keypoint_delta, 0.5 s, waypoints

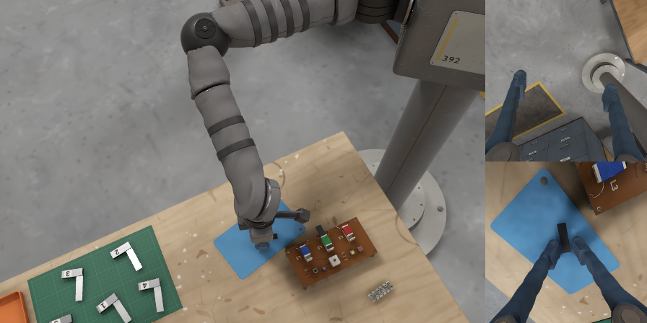R -30 1058 323, 0 100 0, 12 0 -99, 22. L 870 778 217, 0 100 0, -95 0 30, 124. Camera 1925, -6 89 44, 100 7 0

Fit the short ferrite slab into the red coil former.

R500503500501501488498501514 L500500500
